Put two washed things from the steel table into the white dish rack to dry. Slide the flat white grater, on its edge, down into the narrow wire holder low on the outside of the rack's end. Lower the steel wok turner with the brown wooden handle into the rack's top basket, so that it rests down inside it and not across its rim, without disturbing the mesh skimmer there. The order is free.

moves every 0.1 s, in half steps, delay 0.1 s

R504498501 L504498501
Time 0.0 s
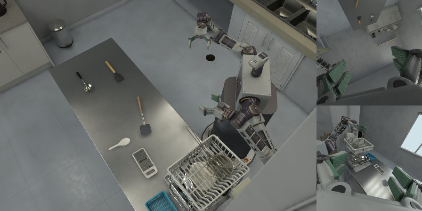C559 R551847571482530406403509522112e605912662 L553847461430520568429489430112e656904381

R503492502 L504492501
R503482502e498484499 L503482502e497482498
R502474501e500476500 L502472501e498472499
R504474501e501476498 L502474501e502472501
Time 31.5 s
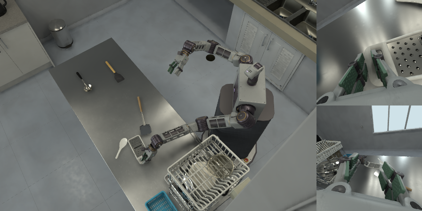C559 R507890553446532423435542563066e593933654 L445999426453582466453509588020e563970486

hold
hold
hold
L504478501
L507458500
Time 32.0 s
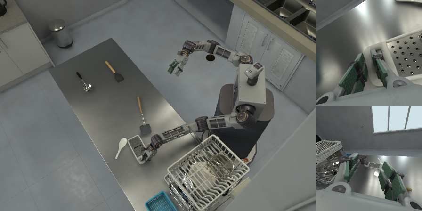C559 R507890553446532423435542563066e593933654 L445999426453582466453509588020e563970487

L509442501
L509440501
L509446501
L507458500e488482506
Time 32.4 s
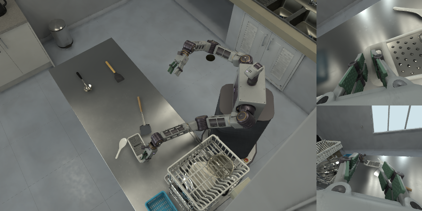C559 R507890553446532423435542563066e593933654 L446990426453581466453509588020e562967488

L504474501
hold
hold
hold
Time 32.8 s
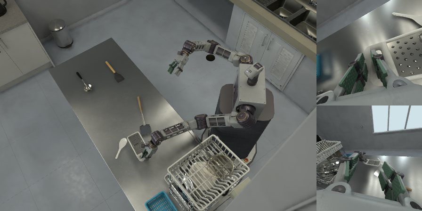C559 R507890553446532423435542563066e593934654 L447986426453582466453509588020e561966489

hold
R493500495498504499494 L504482505504500501500
R480506491496510495500 L500468514508502499500
R458514483494518491500 L488456534515502496500
R440522474492524487500 L477456553522502493500
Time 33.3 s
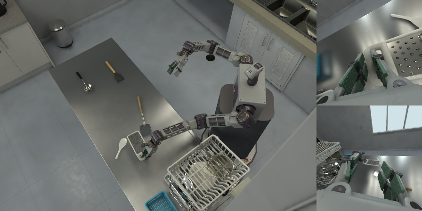C559 R503891552443532425439545566060e591933652 L446982428454583470454506588020e559962490

R423528467490528486500 L467456570527504492500
R413532463489530485500 L462458581530504492500
R410534461489532485500 L464456589531504490500
R413534460489532485500 L470458591531502490500
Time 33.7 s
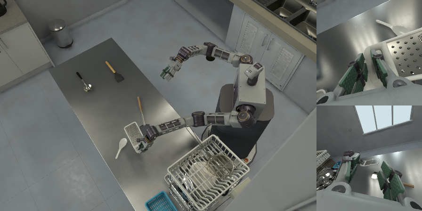C559 R486898545432535435459555572060e583932642 L439974444458590487455492589020e552948488

R416534460489532485500 L475458590529502494500
R416536460488532486500 L478456593529502494500
R416536463486532488500 L483456596528500495500
R418538464486532488500 L489456595527500497500
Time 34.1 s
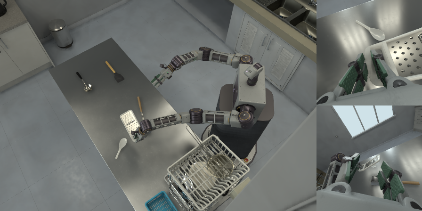C559 R467906536423538448482565574060e574931627 L433966463464593507456477587020e548936487

R422540464486534488500 L494458599527500497500
R427540465485534490500 L499458595524498497500
R434536468487530491500 L503462586518498498500
R442532474489526492500 L506470575516498499500e504472512
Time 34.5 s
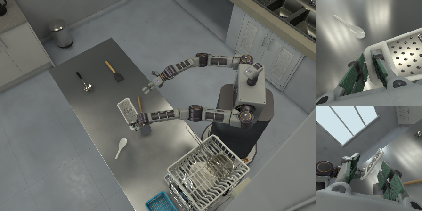C559 R450915528417540463504572569060e568930610 L431958483466591523454463581020e547929491

R457524482491520496500 L508476557514498500500
R473518490494512498500 L508482537509498501500
R488506496 L506488519504500501500
R499498502498502499500
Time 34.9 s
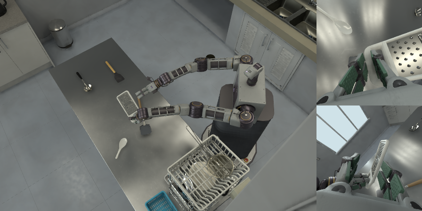C559 R441920524414542470515576564060e566929601 L431954494466589530453457577020e548926494

R503496502500502500500
hold
hold
hold
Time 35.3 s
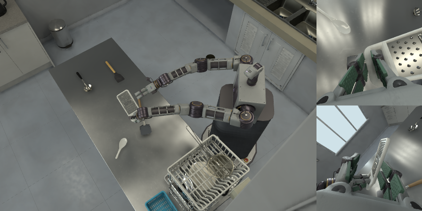C559 R441920524414542471515576564060e566928600 L431954494467589530453457577020e548926494

hold
R505496503 L506496502
R507494505 L508496503
R507494505
hold
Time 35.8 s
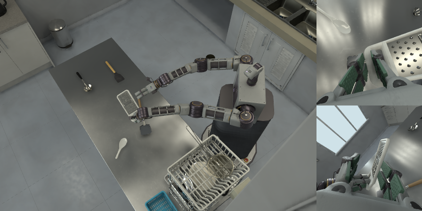C559 R442920525414542471515576564060e566928601 L432954494467589530453457577020e548927494

hold
hold
R499508504500500500480
R494524508500498500500
R489542512
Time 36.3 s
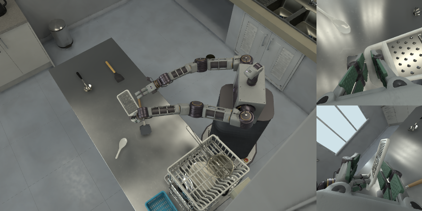C559 R441920525414542471515576564056e566929601 L432954494467589530453457577020e548926494

R484552513503496500500
R480550511
R479538505502498501500
R478526499
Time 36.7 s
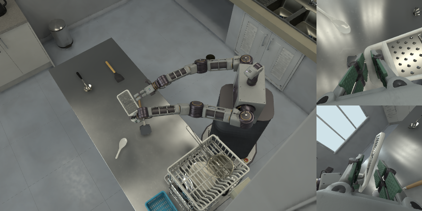C559 R436932527415543470514575565040e567932599 L432954494467589530453457577020e548927494

R477518494
R480510493
R483508493
R491502499
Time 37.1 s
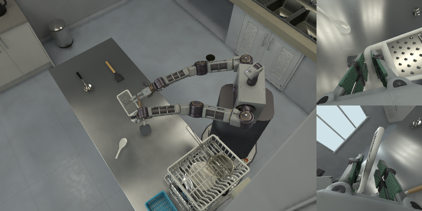C559 R431936526415542470514575565040e566930593 L432954494467589530453457577020e548927495

hold
hold
hold
hold
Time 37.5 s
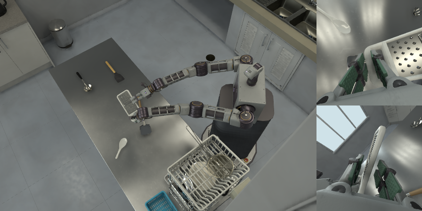C559 R430937525415542470514575565040e566930592 L432954494467589530453457577020e548927495

hold
R506496502500500500460
hold
hold
hold
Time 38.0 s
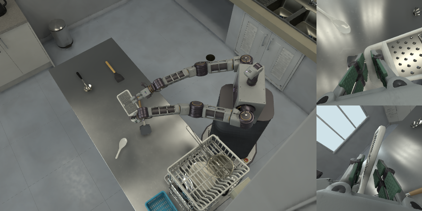C559 R430937525415542470514575565020e566930592 L432954494467589530453457577020e548927494

hold
hold
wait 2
L506496502500498500516
hold
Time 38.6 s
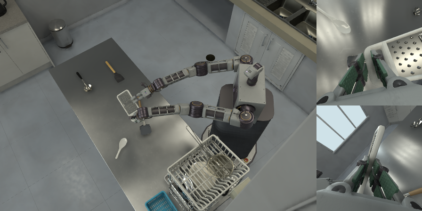C559 R430937525415542470514574566013e566930592 L432954494467589530453457577019e548926494

hold
hold
hold
hold
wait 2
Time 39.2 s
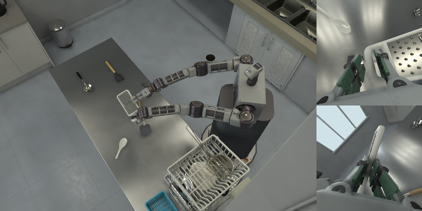C559 R430937525415543470514574565013e566930592 L432954494467589530452457577036e548927495

L508488499
L513472495
R505496503497500500500 L518454488502502501500
R507498507496502499500 L523444485
R509500511491504499500 L527452482509502501500
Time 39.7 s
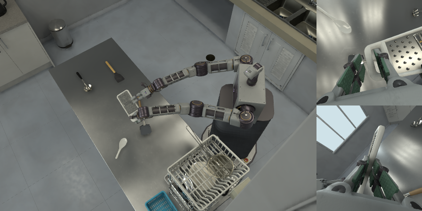C559 R430937525415542469514575565013e566930592 L434948492466589531453456577036e549925496

R508502516487506498500 L525468486519502501500
R511504520483508496500 L520478485526502501500
R511506520479510495500 L519476484528504502500
R513506524476512495500 L518470486529506501500
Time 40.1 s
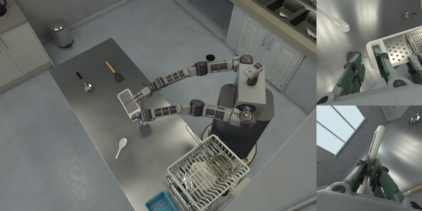C559 R431938528414542470518580558013e567933595 L438942489466585541455447572036e549925496

R512508528475514494500 L514464490529506501500
R514510529471514492500 L510462500528506498500
R514510529469514492500 L502466514527506497500
R515510530470516494500 L495468521527506497500
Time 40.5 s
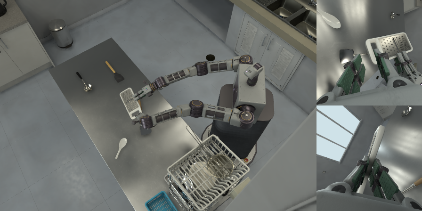C559 R433941534413540470528589537013e569941601 L440935487468573561458432559036e547920491

R514510529470516494500 L493470527528506495500
R512508528473514493500 L495470524528504495500
R513508524475512494500 L497472525528502495500
R512506521476512495500 L497474522526500494500
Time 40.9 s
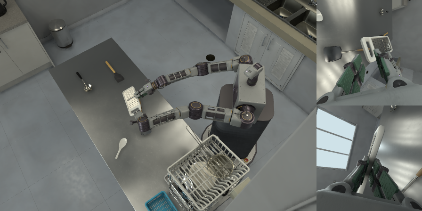C559 R435943539412539471535592517013e571946603 L438930491473562574457423548036e545917486

R511506520481510496500 L498476520526498494500
R509502519483508496500 L498478516521498495500
R510502514487506498500 L500484517514500498500
R507500510491504499500 L501488513508500499500
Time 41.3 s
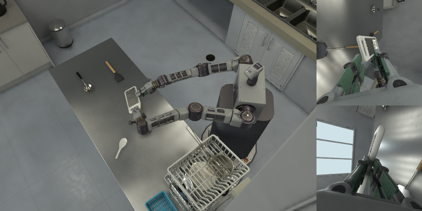C559 R436945543412538472540592499013e573952605 L436925496475547585453418533036e545914482

hold
L505494503500500500500
L506496502
hold
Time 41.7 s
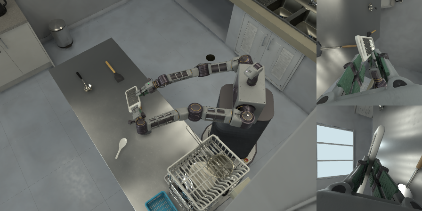C559 R437946544412538472540591496013e574952605 L436925497476545586453417530036e544914482

hold
hold
L506498502
hold
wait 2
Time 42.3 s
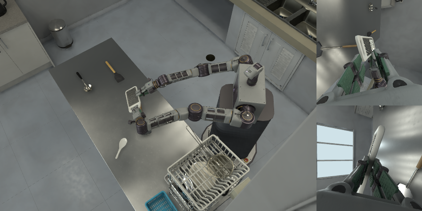C559 R437946544412538472540591496013e574952605 L436925497476545586453417531036e544914482

L508510513
L510524524499498502500
L511536537499496502500e506520533
L508536540e510516531
L504532540
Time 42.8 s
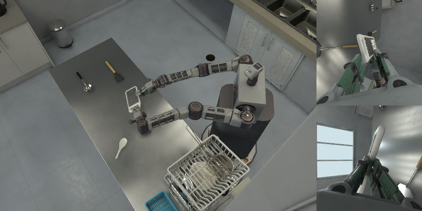C559 R437946544412538472540591496013e574952605 L437931502474546585453417530036e546918490

L500526534498498499500
L498512530
L498510528499500502500
L500504517
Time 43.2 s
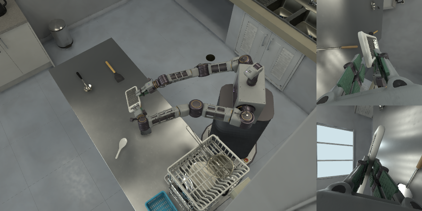C559 R437946544412538472540591496013e573952605 L436936509473546585452417530036e547920492

hold
L504496501
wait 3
L504496501
hold
hold
L504496498500500500464
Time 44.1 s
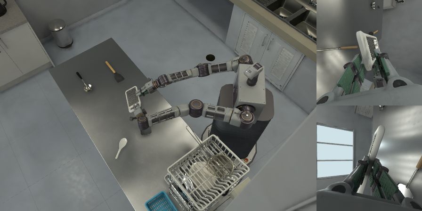C559 R437946544412538472540591496013e573952605 L435937510473546585453417530036e547920492

L504498498500500503500
L505500496
L506502499
hold
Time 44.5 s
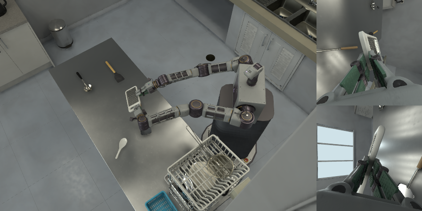C559 R436946544412538473541591495013e573952605 L435937509473545585454416530010e547921492

hold
hold
hold
hold
R504496501502500501531
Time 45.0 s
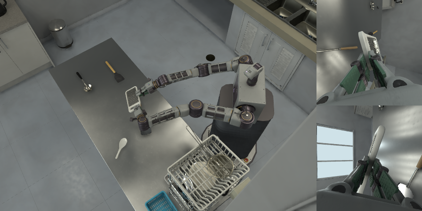C559 R436946544412538473541591495013e573952605 L435938509473545585454416530009e547921492

hold
L504496501
hold
hold
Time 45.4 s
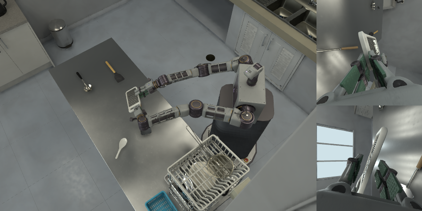C559 R437946544411538473540591496044e573952605 L435938509473546585454417531009e547921492

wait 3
R512492504
R526486509
R543480516e512510528
R555474522e518514540
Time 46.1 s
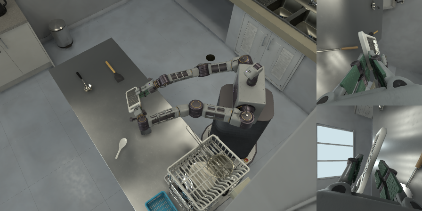C559 R439945544411538473540591496044e574953606 L435938509473546585454417530009e547921492

R562470534499502502500e522518545
R561472548500504500500e524518549
R560472564500508500500e526516553 L505494493499498502500
R559470579500510500500 L503490478496496502500
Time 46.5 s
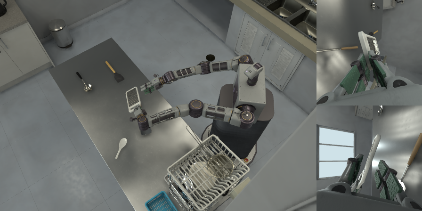C559 R450940551411537474540592495044e579958617 L435938509473546585454417530009e547920492

R560472589500512500500 L502490455490494500500
R561470590500512500500 L497490434483490500500
R561470590500512500500 L494496415477488498500
R560470589500512500500e540500558 L492500404473486500500
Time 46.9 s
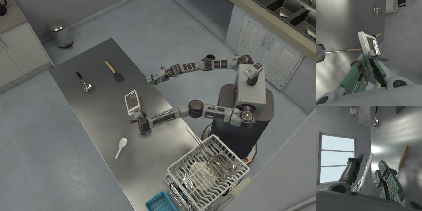C559 R464934570409537482539592492044e590962633 L435937498468554578452420536009e546920489

R560472589500512500500e540496558 L494506395472482502500
R560472592500514500500e542496554 L496510394472480502500
R560472592498514499500 L501516398473480503500
R560470592498512499500 L503516399472480505500
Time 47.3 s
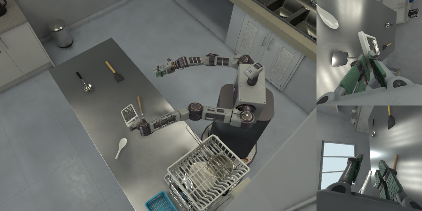C559 R475929586408537490538592489044e597962642 L433939479460567563448427544009e545921485

R561470590501512498500 L508522398473480508500
R561470590501514498500 L513524402473480510500
R559470586500514500500e550484547 L519526403475480511500
R552474579500512500500 L522528407475478514500
